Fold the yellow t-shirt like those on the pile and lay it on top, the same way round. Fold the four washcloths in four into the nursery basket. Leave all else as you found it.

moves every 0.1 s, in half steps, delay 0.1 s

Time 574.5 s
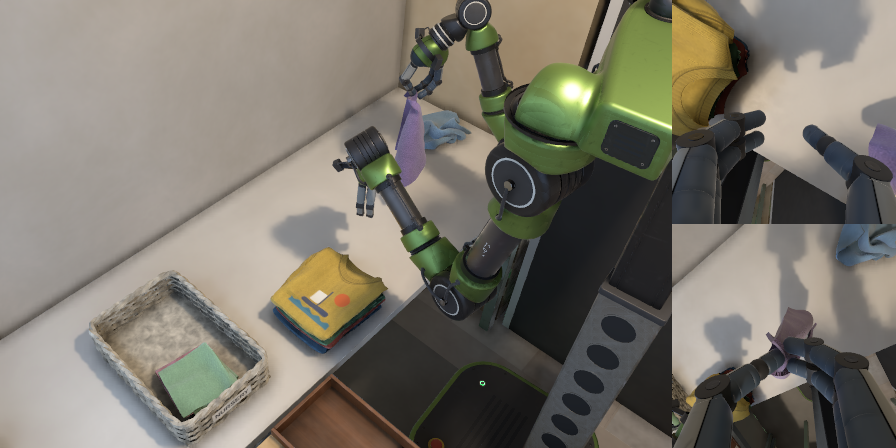C546 R553721576482598511593513536000t500492642i512508644m488509645e617740545 L525766524500600500520500598037t500527646i512474647m488473647e568749446

hold
hold
hold
hold
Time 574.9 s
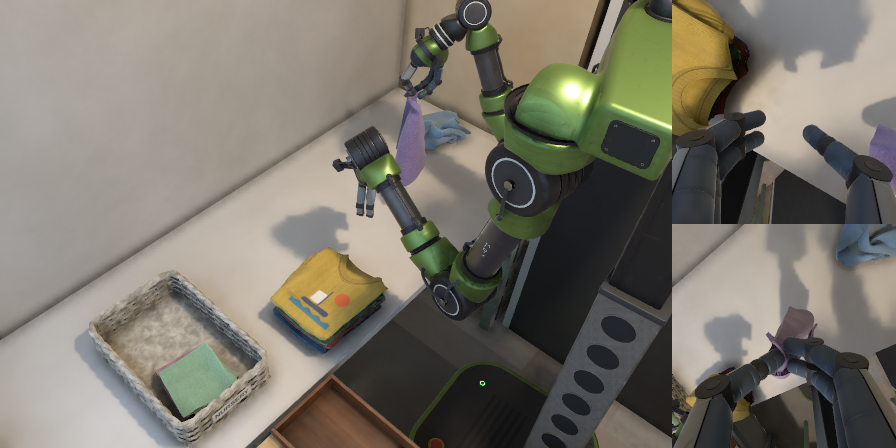C546 R553721576482598511593513536000t500492642i512508644m488509645e617740545 L525766524500600500520500598037t500527646i512474647m488473647e568749446

hold
hold
hold
hold
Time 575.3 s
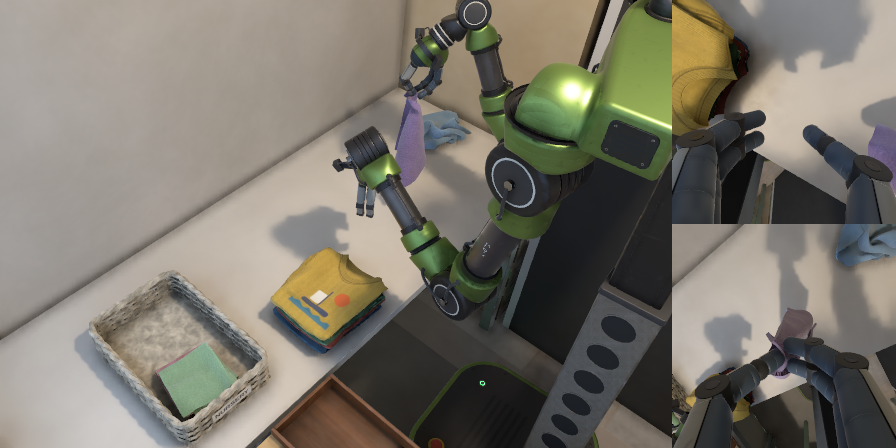C546 R553721576482598511593513536000t500492642i512508644m488509645e617740545 L525766524500600500520500598037t500527646i512474647m488473647e568749446

hold
hold
R500502507506496502500 Lm500501500
R498506516514494500500 Lt500499500i500501500
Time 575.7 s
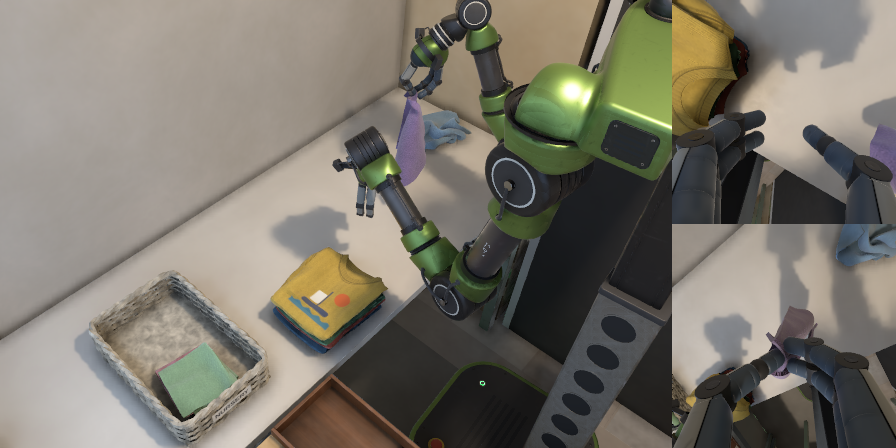C546 R553721576482598511593513536000t500492642i512508644m488509645e617740545 L525766524500600500520500598037t500527646i512474647m488473647e568749446

R496510524520490499500 L500500497
R495510528526488498500 L498500499m500501500
R493510531527486500500 L496498499500498500500
R493510534530486499500 L496498499t500499500m500501500
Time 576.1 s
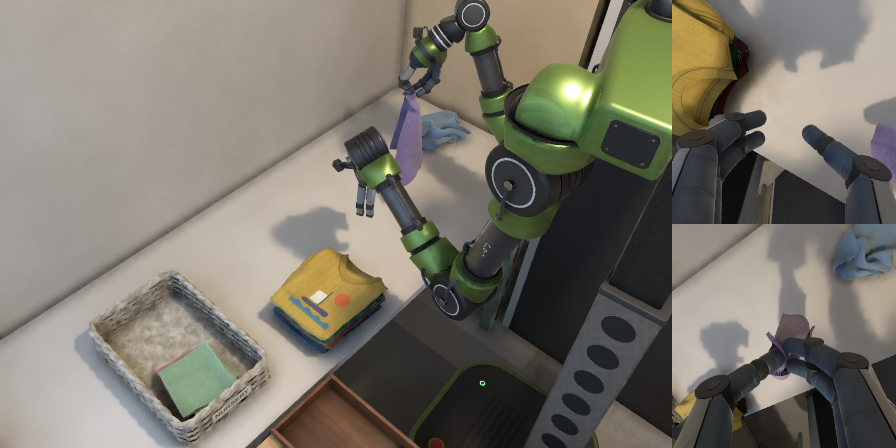C546 R553722579482597518591510540000t500492642i512508644m488509645e617740544 L524766523500600500520500598035t500527646i512475647m488474647e568749446

R492510536531484497500 L493498500500496500500i500501500
R492510536532484496500i500481490 L493500500m500501500
R492508536535482495500 L491500499t500499500
R491508538535480495500 L490500500500496500500m500501500
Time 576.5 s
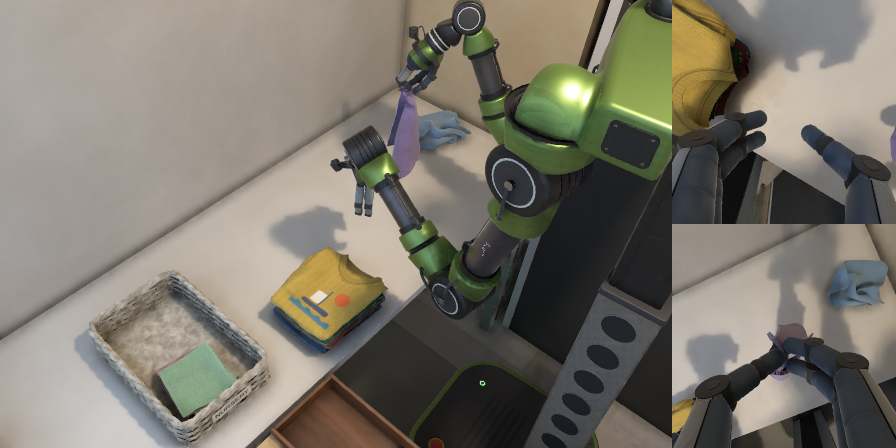C546 R551723585481593532587502548000t500492642i512508644m488509645e618741543 L523766524500600500518500598033t500526646i512475646m488475647e568749446

R490506539538480495500 L490498500t500499500i500501500
R490504539539478493500 L488498499500496500500t500499500m500501500
R490502539540478492500 L487498501502496501500i500501500m500501500
R490500539540476492500 L486498500502494501500t500499500
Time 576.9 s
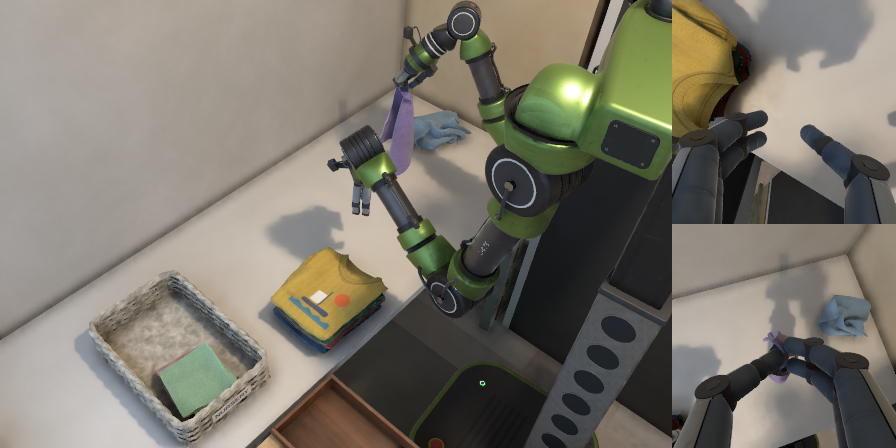C546 R549724592479586547582489556000t500492642i512508644m488509645e618741542 L521765524500600499517500599032t500525646i512476646m488476647e567749447

R488500538541476490500 L486498500i500501500m500501500
R486498537540474489500 L486498500500494500500i500499500
R486496534541474487500 L484498501t500496499i500502500m500503499
R486494534542472486500 L484498501500494500500t500499500i500499500m500501500
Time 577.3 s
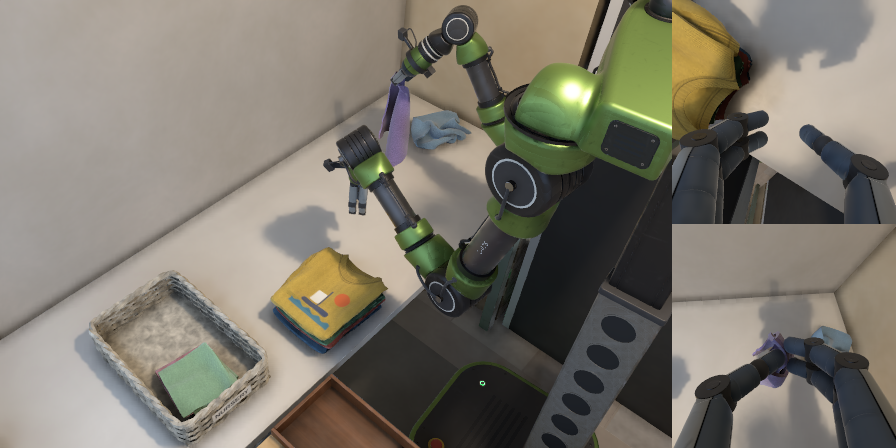C546 R547724598476576561573473562000t500493642i512508644m488509644e619742540 L519765524500600500514500599030t500524646i512477646m488477647e566748448

R485494531543472484500 L483498503500494500500t500496499i500503499m500503499
R484492530543470484500 L484498501500494500500t500500501i500502500m500501500
R483490527544470482500 L483496500500494500500t500497500m500502500
R482490526543468481500 L483498500500494500500t500501501m500500501
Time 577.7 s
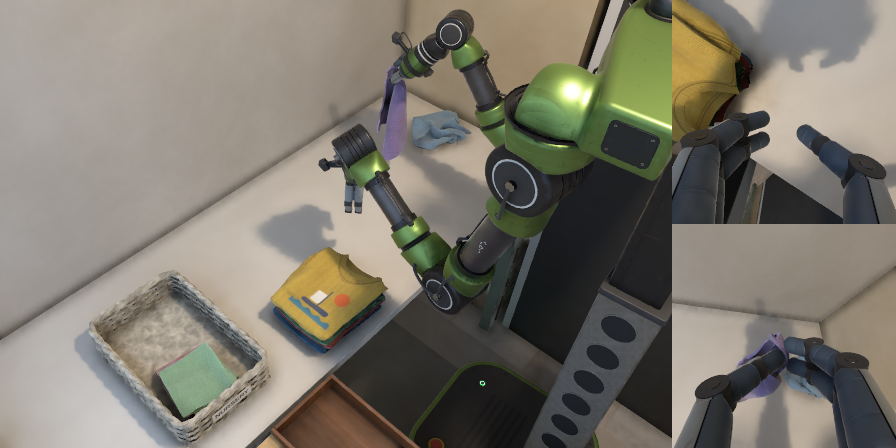C546 R544723604472563572561454564000t500493642i512508644m488509644e619742539 L516765525500600500511500599025t500521645i512478646m488479646e565748449

R479488522542468478500 L482498502500494500500t500501500
R479488519542468478500 L482498502500494500500t500501500i500501500m500501500
R477486516542466476500 L482496502m500501500
R478486514542466476500 L483496500500494503500t500499500i500500501
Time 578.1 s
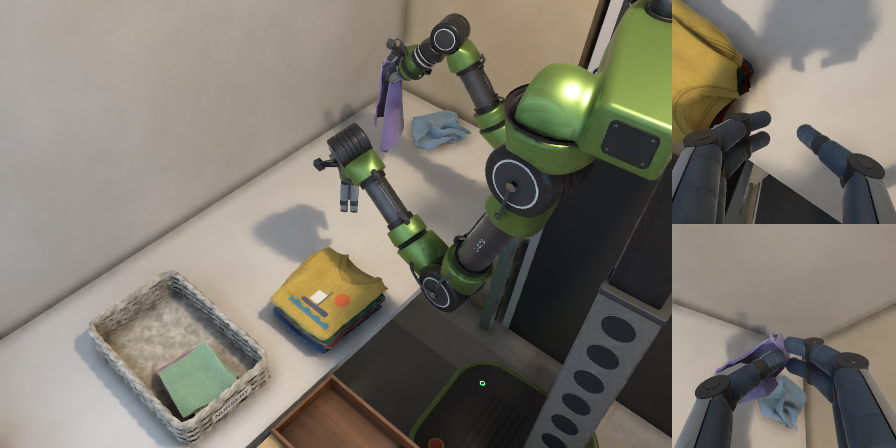C546 R541721608465549580545434560000t500493641i512508645m488509644e619742538 L513765525501600500508500600025t500522646i512479646m488479647e563747450

R478486511541464473500 L484498501i500501500
R477488508541464473500 L484498501500494500500i500499500m500501500
R477488506540464472500 L484498501500494500500t500499500i500502500
R474490502539464469500 L484498501500494500500i500501500
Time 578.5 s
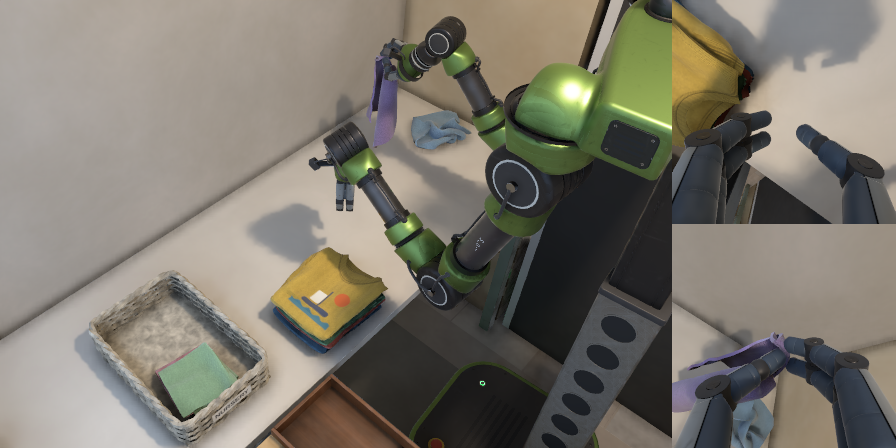C546 R537719610456537582524417550000t500493641i512508645m488508644e618742538 L511764525500600500505500600024t500521646i512480647m488480647e562747451

R476490500537464468500 L484498501500494500500t500499500i500502500m500501500
R476492496536464466500 L484498501i500501500
R479492495534464465500 L486498500500496500500t500499500i500501500m500501500
R479494492535464464500 L486498500500496500500
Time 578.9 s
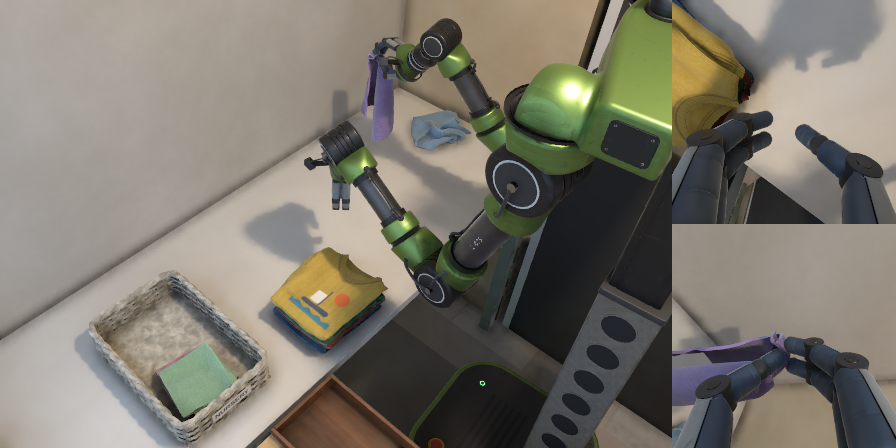C546 R533717611445529579501406535000t500493641i512508645m488508644e617742537 L508764526500600500502500600021t500520646i512481647m488481647e560746452

R480496491534464463500 L487498501500496500500t500499500i500501500m500501500
R481498489532464461500 L489498502500496500500
R482500487529466462500 L490498500502496501500t500496499i500503499m500503499
R485500487529466462500 L490498500502496501500t500499500i500501500m500501500
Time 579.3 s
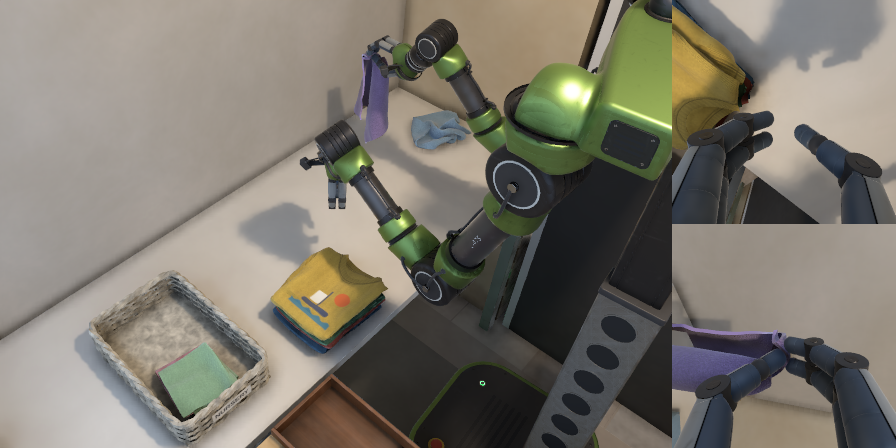C546 R529716609436526572478404516000t500493641i512508645m488508644e616742537 L506764526501600500500500600020t500519646i512482647m488482647e559746453

R486500485528466461500 Lt500496499i500503499m500503499
R489502485528466461500 L493500500500498500500t500501500i500499500m500499500
R490504486526466460500 L496500499500498500500t500497499i500502499m500502499
R492506484524466458500 L496500499t500501501i500499501m500499501
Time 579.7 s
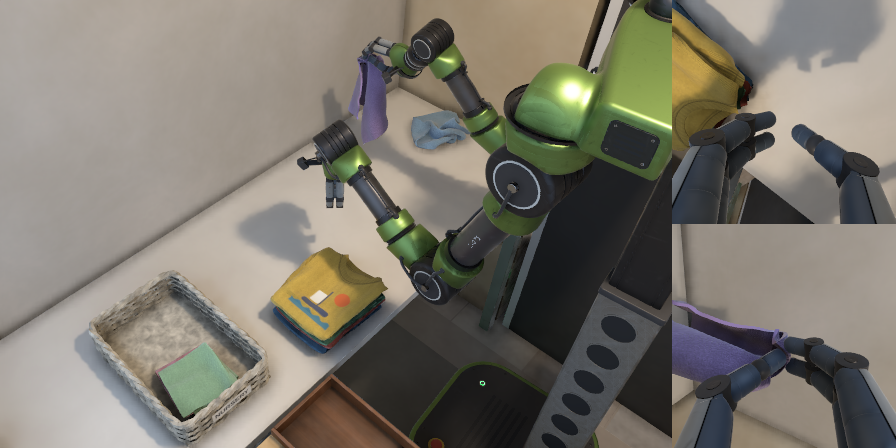C546 R526716607429530564458409496000t500493641i512508645m488508644e614741537 L504763526500600500499500600015t500516645i512484646m488484646e559746453

R494506484523468457500 L496498499500498500500t500497500i500501500m500502500
R497508483520468458500 Lt500501501i500501501m500500501
R500508486519470459500 Lt500501500i500501500
R503508485519470459500
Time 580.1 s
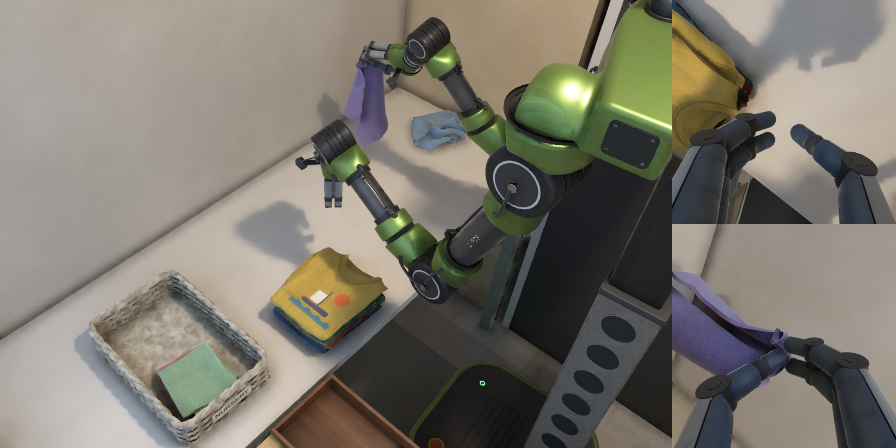C546 R525718605426538556442422476000t500494641i512508645m488508644e612740538 L503763526500600500498500600013t500515645i512484646m488485646e558745453

R506508485517472458500
R508508486516472460500
R510508485513474460500
R512506486513474460500
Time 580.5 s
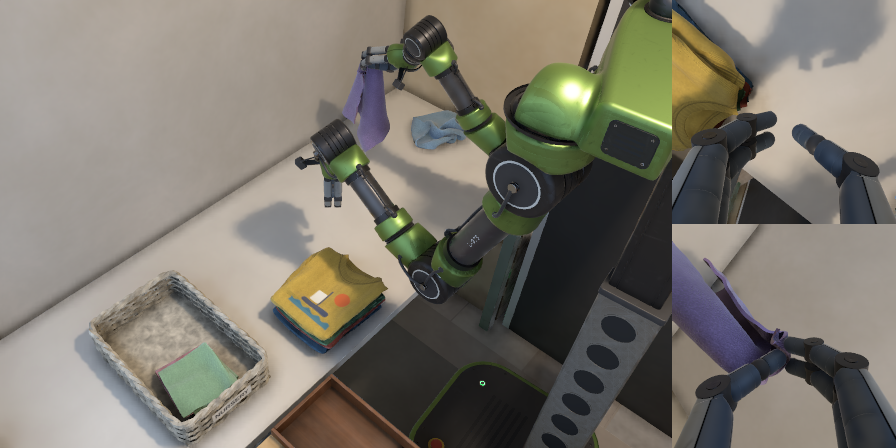C546 R525719603428549548432439460000t500494641i512508645m488507644e610739538 L503763526501600500497500600015t500517645i512485646m488484647e558745453

R514506488512476462500
R515506489512476462500
R517506490509478462500
R517504490508478464500
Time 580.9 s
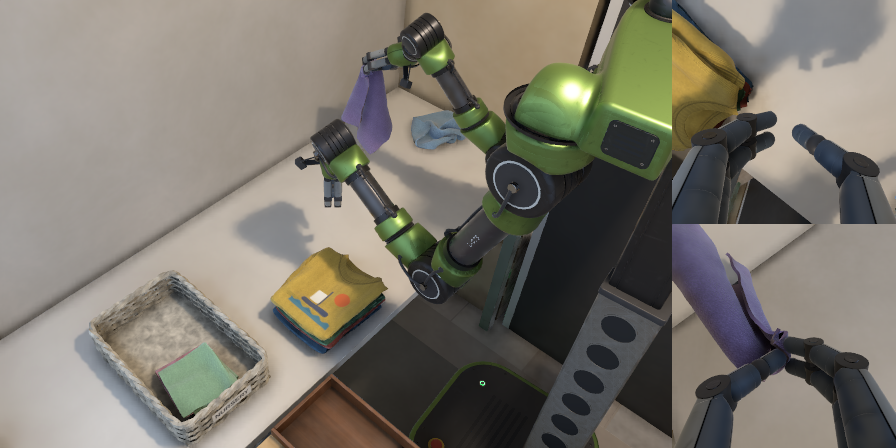C546 R527721601433560543427457447000t500493641i512508645m488507643e608738538 L503763526501600500497500600015t500517645i512485646m488484647e558745453

R517504490507480466500
R517502490507480469500
R519502491507482469500
R519502491506484470500
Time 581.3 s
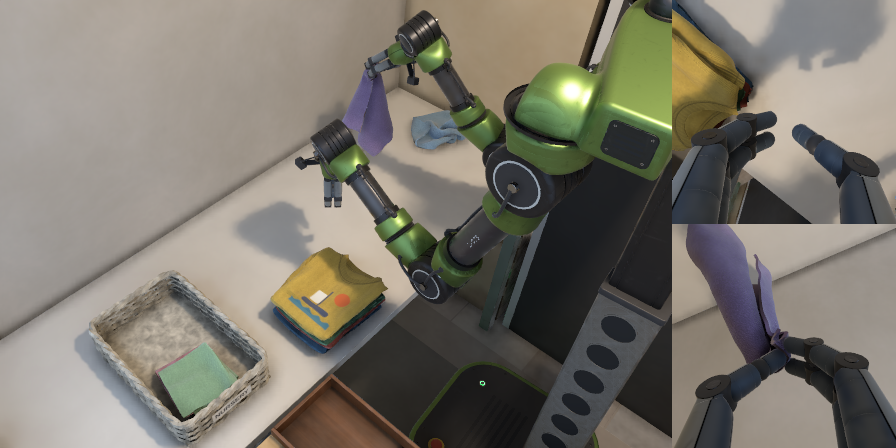C546 R530722599440571538427473437000t500493641i512508645m488507643e606737538 L503763526501600500497500600015t500517645i512485646m488484647e558745453

R520502492505486472500
R517502493504486473500
R513500495
R510500497502494490500
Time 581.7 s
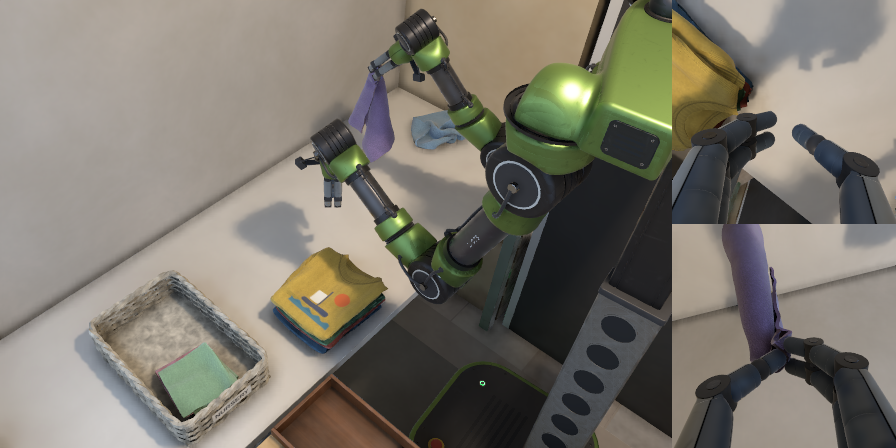C546 R532722598449578536430485431000t500493641i512508644m488507643e605736538 L503763526501600500497500600015t500517645i512485646m488484647e558745453

hold
hold
hold
hold
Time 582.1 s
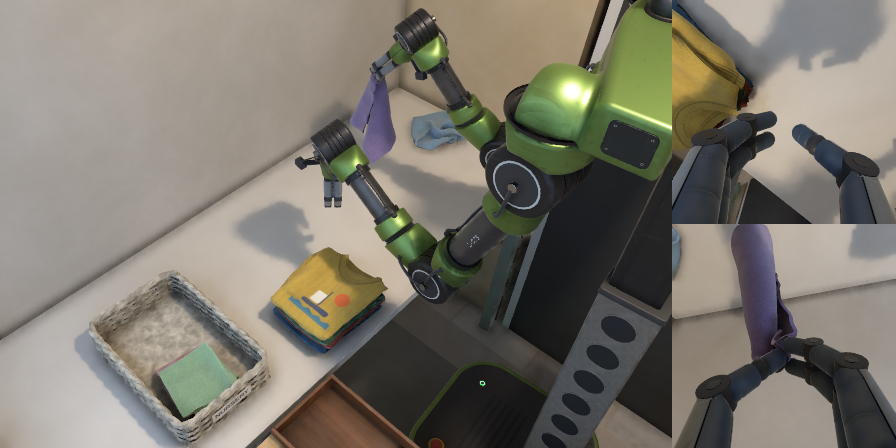C546 R533722598451580535431489429000t500493641i512508644m488507643e604736538 L503763526501600500497500600015t500517645i512485646m488484647e558745453

hold
hold
hold
hold
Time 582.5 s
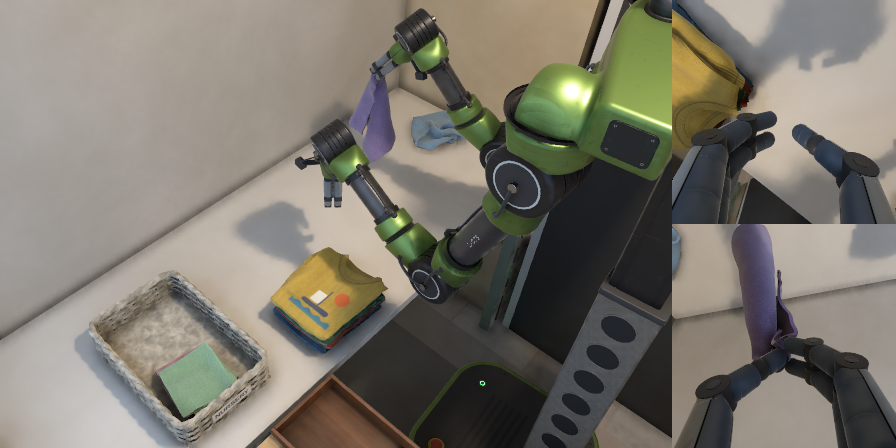C546 R533722598451580535431489429000t500493641i512508644m488507643e604736538 L503763526501600500497500600015t500517645i512485646m488484647e558745453

hold
hold
hold
hold
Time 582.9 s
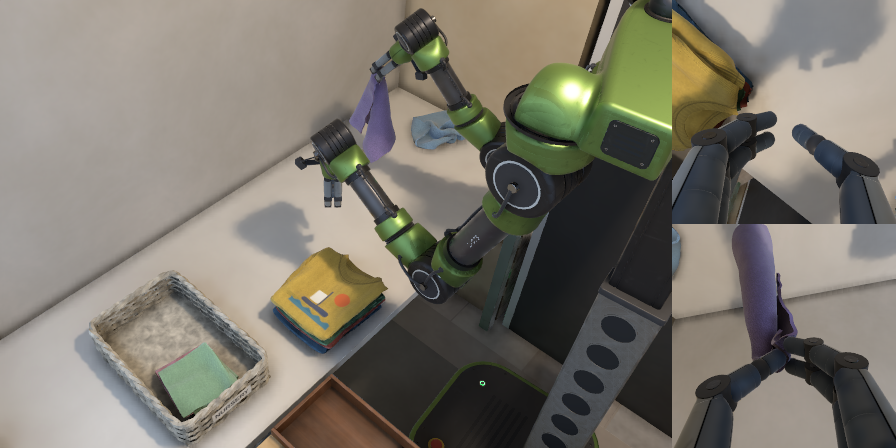C546 R533722598451580535431489429000t500493641i512508644m488507643e604736538 L503763526501600500497500600015t500517645i512485646m488484647e558745453

hold
hold
hold
hold
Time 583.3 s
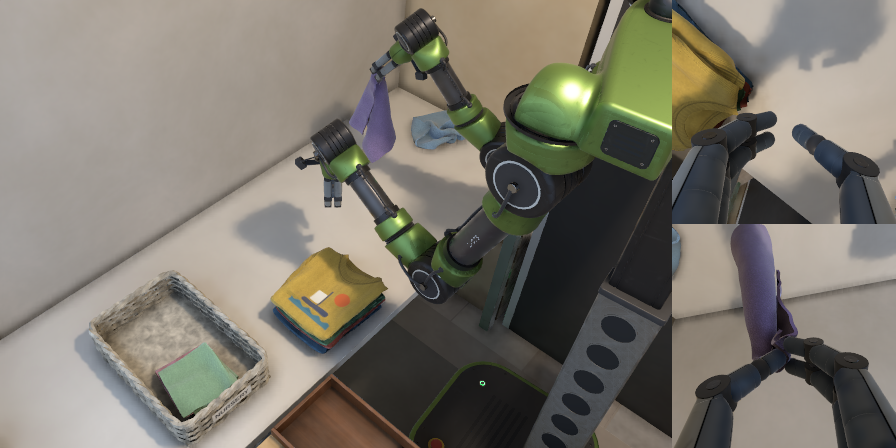C546 R533722598451580535431489429000t500493641i512508644m488507643e604736538 L503763526501600500497500600015t500517645i512485646m488484647e558745453

hold
hold
hold
hold
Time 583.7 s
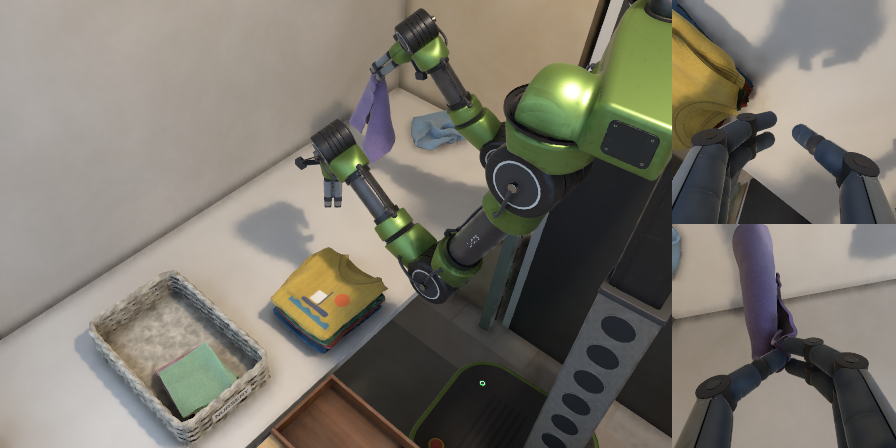C546 R533722598451580535431489429000t500493641i512508644m488507643e604736538 L503763526501600500497500600015t500517645i512485646m488484647e558745453

hold
hold
hold
hold
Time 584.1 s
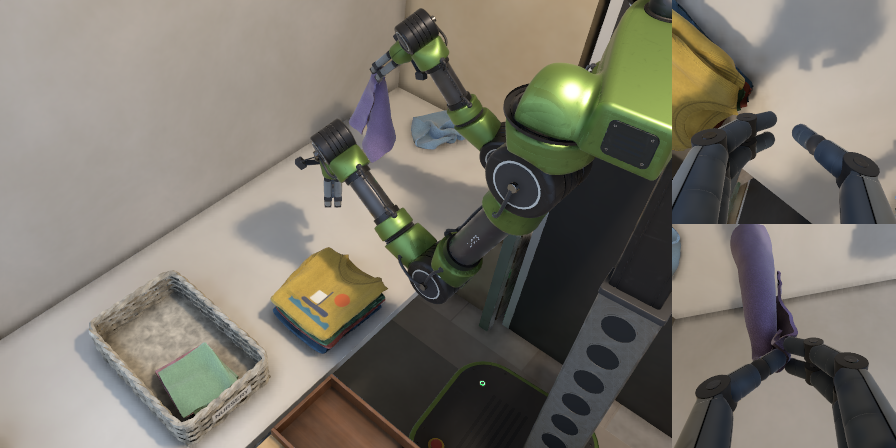C546 R533722598451580535431489429000t500493641i512508644m488507643e604736538 L503763526501600500497500600015t500517645i512485646m488484647e558745453

hold
hold
hold
hold
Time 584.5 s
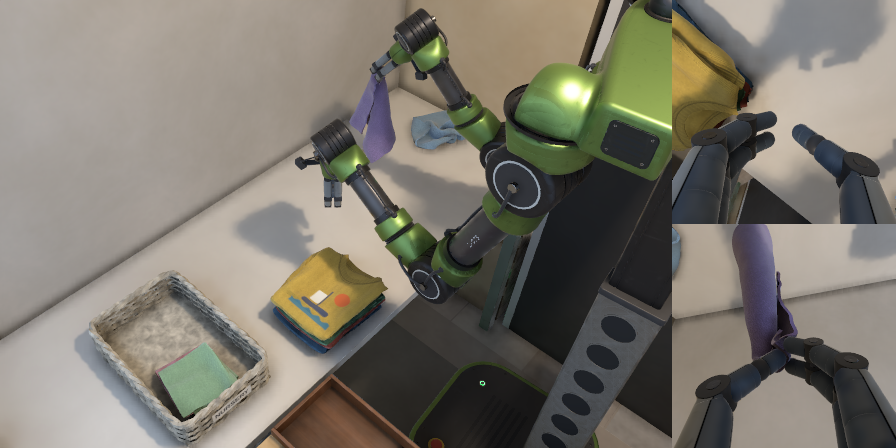C546 R533722598451580535431489429000t500493641i512508644m488507643e604736538 L503763526501600500497500600015t500517645i512485646m488484647e558745453

hold
hold
hold
hold
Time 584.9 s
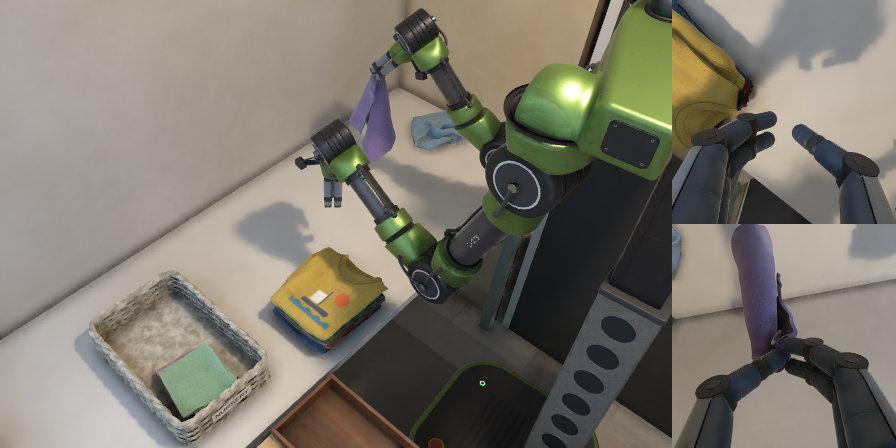C546 R533722598451580535431489429000t500493641i512508644m488507643e604736538 L503763526501600500497500600015t500517645i512485646m488484647e558745453

hold
hold
hold
hold
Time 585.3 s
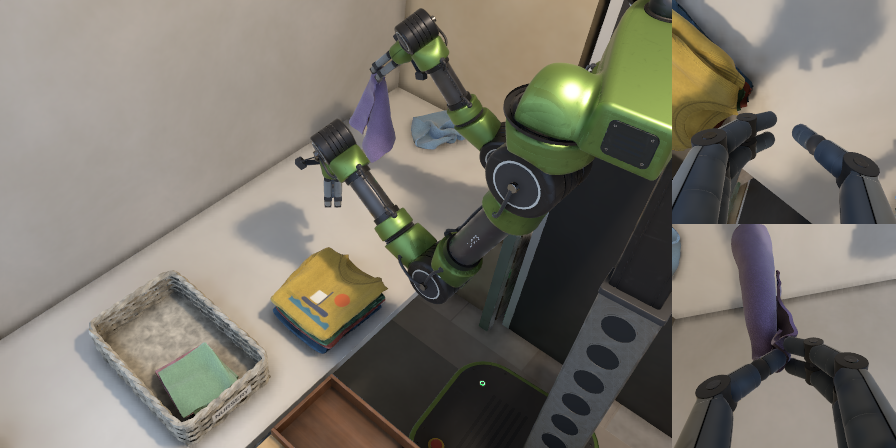C546 R533722598451580535431489429000t500493641i512508644m488507643e604736538 L503763526501600500497500600015t500517645i512485646m488484647e558745453

hold
hold
hold
hold
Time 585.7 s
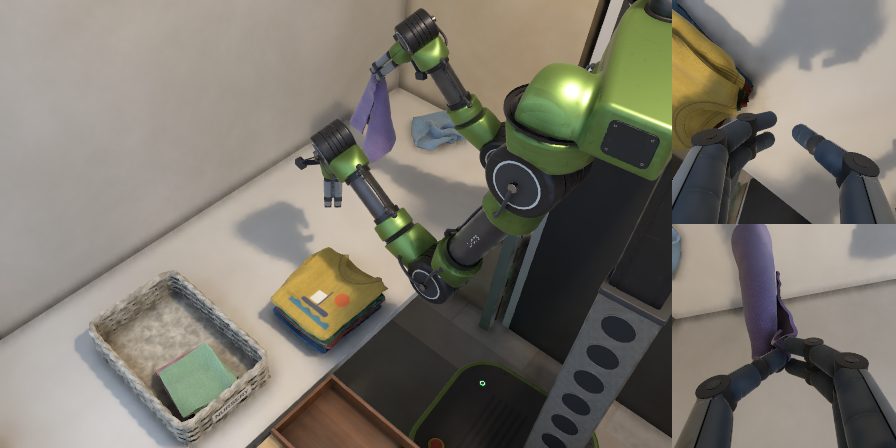C546 R533722598451580535431489429000t500493641i512508644m488507643e604736538 L503763526501600500497500600015t500517645i512485646m488484647e558745453

hold
hold
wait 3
L501504506500508503500
L499508512501516506500t500501500i500499500m500499500
